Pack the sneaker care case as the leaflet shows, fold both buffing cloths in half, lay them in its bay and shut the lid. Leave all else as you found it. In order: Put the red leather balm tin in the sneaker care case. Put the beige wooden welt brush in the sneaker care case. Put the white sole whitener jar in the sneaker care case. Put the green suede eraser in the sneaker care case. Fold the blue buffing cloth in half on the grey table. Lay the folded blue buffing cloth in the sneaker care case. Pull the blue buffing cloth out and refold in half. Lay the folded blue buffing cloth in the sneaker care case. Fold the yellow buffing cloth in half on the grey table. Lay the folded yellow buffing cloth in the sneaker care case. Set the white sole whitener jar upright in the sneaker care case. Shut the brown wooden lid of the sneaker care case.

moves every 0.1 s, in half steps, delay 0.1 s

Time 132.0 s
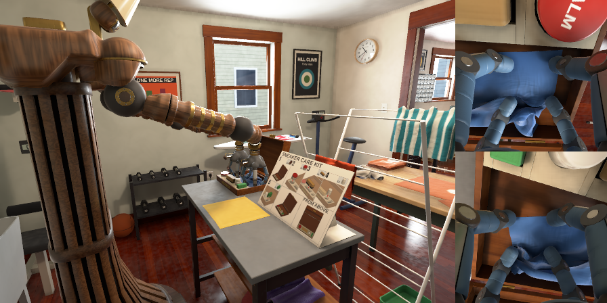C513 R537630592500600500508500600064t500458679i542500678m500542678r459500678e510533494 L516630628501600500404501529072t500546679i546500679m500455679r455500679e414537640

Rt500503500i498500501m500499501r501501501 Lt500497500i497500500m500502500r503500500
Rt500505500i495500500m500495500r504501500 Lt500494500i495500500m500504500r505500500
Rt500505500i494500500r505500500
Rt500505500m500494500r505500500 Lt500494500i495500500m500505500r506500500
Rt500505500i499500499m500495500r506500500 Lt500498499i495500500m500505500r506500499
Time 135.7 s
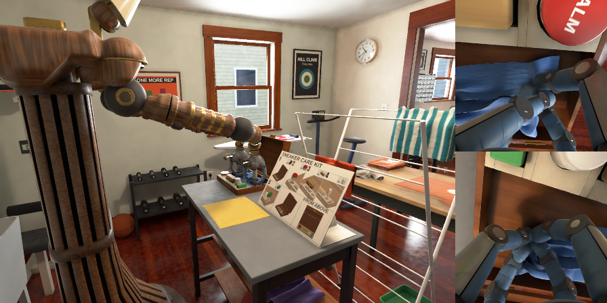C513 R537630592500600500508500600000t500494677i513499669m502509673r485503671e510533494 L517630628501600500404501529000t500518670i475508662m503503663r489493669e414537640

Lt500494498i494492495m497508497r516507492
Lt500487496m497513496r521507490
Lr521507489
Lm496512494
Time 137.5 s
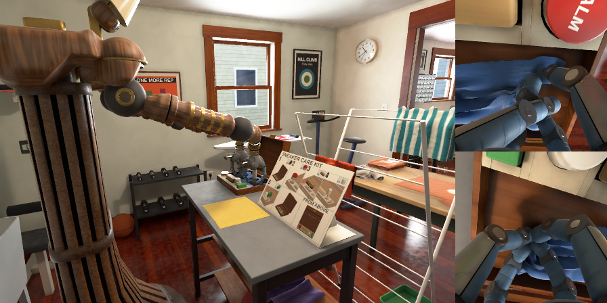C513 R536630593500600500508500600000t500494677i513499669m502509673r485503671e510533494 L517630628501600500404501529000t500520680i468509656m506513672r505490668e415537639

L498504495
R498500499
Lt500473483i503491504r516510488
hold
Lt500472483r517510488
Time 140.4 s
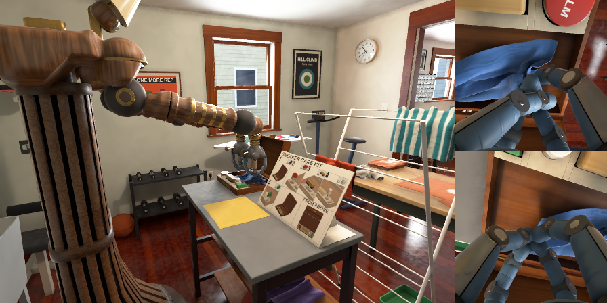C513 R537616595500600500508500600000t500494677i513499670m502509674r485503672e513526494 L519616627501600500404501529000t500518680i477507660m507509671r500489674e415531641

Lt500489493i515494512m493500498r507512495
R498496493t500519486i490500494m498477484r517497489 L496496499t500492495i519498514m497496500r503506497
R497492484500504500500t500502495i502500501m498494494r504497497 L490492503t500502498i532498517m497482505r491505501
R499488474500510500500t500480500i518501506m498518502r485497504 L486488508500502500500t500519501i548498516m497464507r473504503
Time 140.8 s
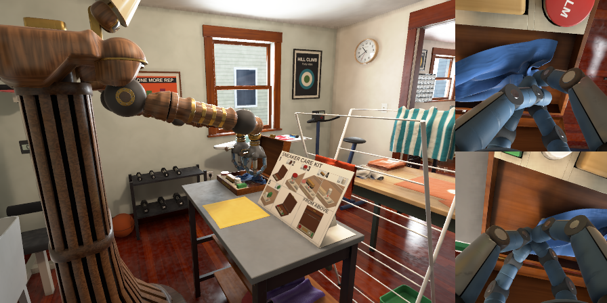C513 R537616594500600500509500600000t500494677i513499670m502509674r485503672e513526492 L519616627501600500404501529000t500515678i485507665m509504671r496489675e415530642

R497482467500512500500t500467504i526501509m498530505r475498507 L484484509500504500500t500526502i550497514m495461506r465504503
R497478463500514500500t500471502m499532507r475499507 L481480510500504500500i537497509m497468503r471509503
R497476456500516500500t500483501m499519504r486500504 L478478513500504500500i520496502m495482501
R496476454500516500500t500495499m499507501r495500501 L475480516501504503500m496492501
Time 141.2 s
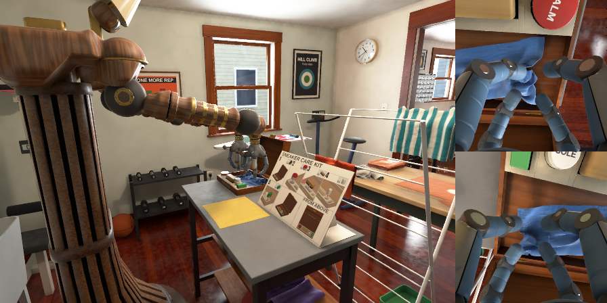C513 R537612587501600500519500598055t500463679i537500678m500537679r462500679e517525483 L515612630501600500405501531057t500539679i533503679m505463678r463497679e410529645

R496478454500516500500t500499500m500501500e516490463 L477480515501504503500t500500499m497498501
R498480459499516502500e512492468 L480482514500504500500i502499500
R498482465499512502500e507498475 L481484510m499501500
R496486471499510502500 L485486507500502500500
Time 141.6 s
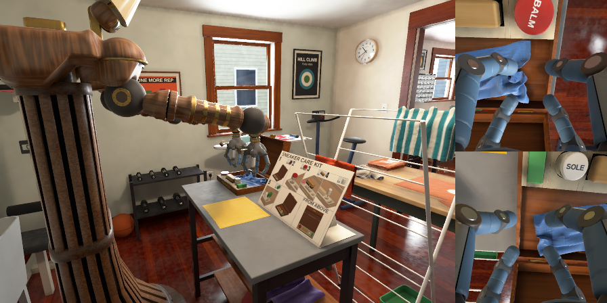C513 R537608578501600500530500595061t500460679i539500679m500540679r460500679e521523474 L510609634500600500406500534062t500540679i540501679m501459679r460500679e406527648

R497488478499508502500 L489488507r501500500
R497492484500506500500 L492492504499502502500
R499496491500502500500
hold
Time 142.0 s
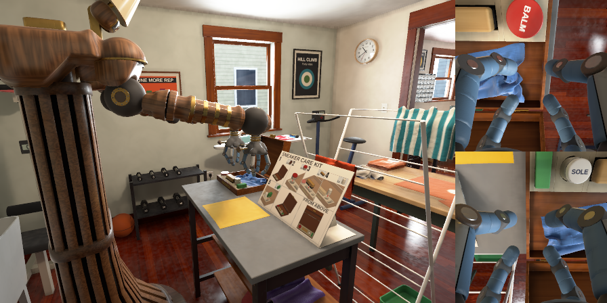C513 R536606574501600500535500594060t500460679i539500679m500540679r460500679e522523470 L508607636500600500406500535061t500540679i540500679m500459679r460500679e405527649

hold
hold
R498508516500492500500t500499500i502500500m500501500r499500500 L507510488500498500500
R500522536500486500500 L515526478500496500500
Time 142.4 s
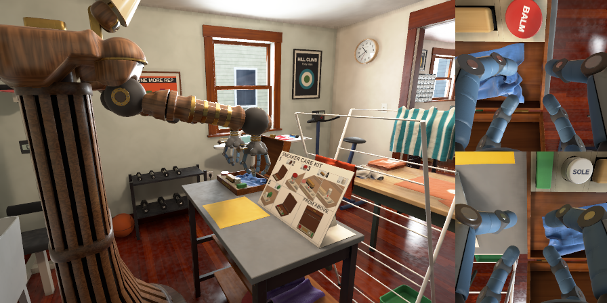C513 R536606574500600500535500594060t500460679i539500679m500540679r460500679e522523471 L508607636500600500406500535061t500540679i540500679m500459679r460500679e405527648

R502536554500480500500 L523540472503494499500e534516476
R505544562501474498500 L525546473503494499500
R503548556501476498500 L517548476500496500500
R501548543501482498500e468518565 L510546484
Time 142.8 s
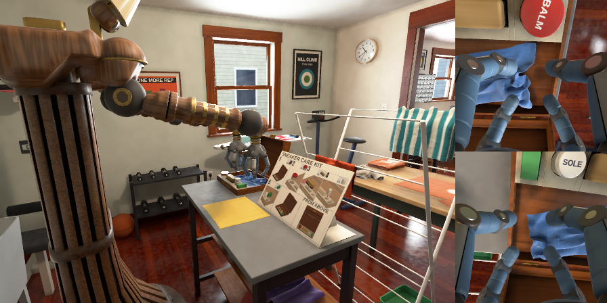C513 R537615587500600500518501598062t500459679i541500679m500541679r459500679e515527487 L514617630500600500405500531061t500540679i540500679m500460679r461500679e411532643

R498546523501490498500e475518546 L503538491501498498500
R499540508503496499500e482520525 L500532494
R501534498503498499500 L499528496
R499530496 L499524496
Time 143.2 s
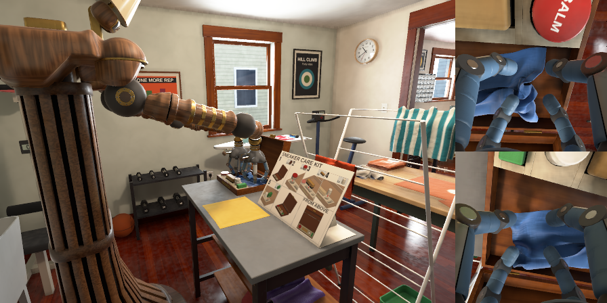C513 R537625592499600500512500599062t500459679i541500679m500541679r459500679e512531493 L515625629500600500405500530061t500540679i540500679m500460679r461500679e412536641

R497522497 L499516497
R498512499 L499512497
R498508499 L499510497
R499508497 L497508497
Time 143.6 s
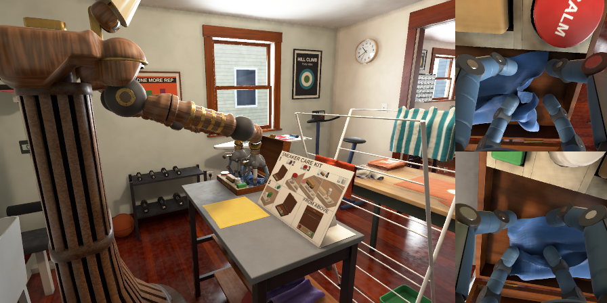C513 R537629592500600500511500599062t500459679i541500679m500541679r459500679e511533493 L515629629500600500405500530061t500540679i540500679m500460679r461500679e413538640

L499504497
R497504497
Lm501501501
L498502499
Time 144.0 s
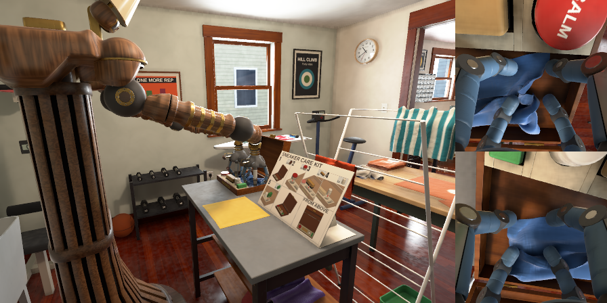C513 R537630592501600500511500599062t500459679i541500679m500541679r459500679e510533494 L515630628501600500405501530060t500540679i539501679m499460679r461500679e413538640

Rt500503500i497500500m500497500r502500500 Lt500498500i498499500m501502501r503500500
Rt500505500i495500500m500494500r504500500 Lt500496500i495499500m501505500r505500500
Rt500505500 Lt500496500r505500500
Rt500505500i494500500m500494500r505500500 Lt500496500i495500500m500502500r505500500
Rt500505500i494500500m500494500r505500500 Lt500496500i495500500m500499500r505500500
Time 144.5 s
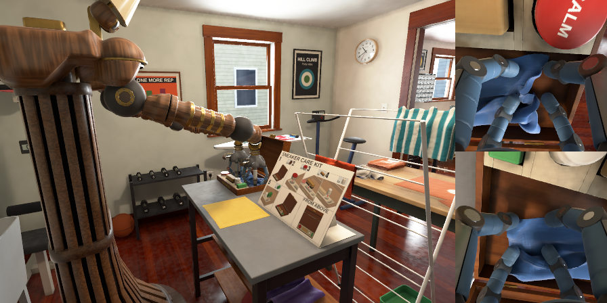C513 R537630592500600500511500599051t500465679i538500679m500535679r462500679e510533494 L515630628501600500405501530054t500536679i536500679m500463679r466500679e412538640

Rt500505500i494500500m500494500r505500500 L496504499t500496500i494500500r505500500
Rt500505500i497500499m500494499r505500500 Lt500496500i497500500r506500500
Rt500505500i498500499m500494500r505500500 Lt500496500i499500499m501500500r506500500
Rt500505500i499500499m500494500r505500500 Lt500496500r506500500
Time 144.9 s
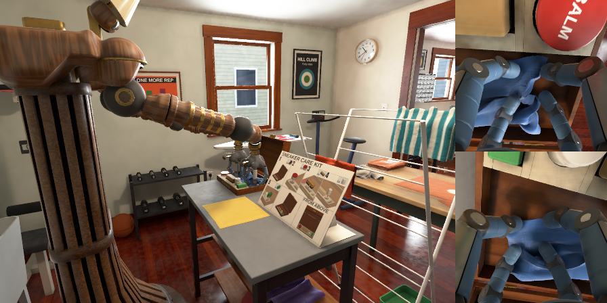C513 R537630592500600500511500599037t500471679i535500679m500528679r466500679e510533494 L515630628501600499405501530050t500531679i535499679m499462679r472500679e413538640

Rt500505500m500495500r505500500 Lt500496500r506500499
Rt500505500m500494500r500499500 Lt500496501i499500500r506500500
Rt500505500m500494500r499500500 Lt500496500r506500500
Rt500505500m500494500 Lt500495500r505500500
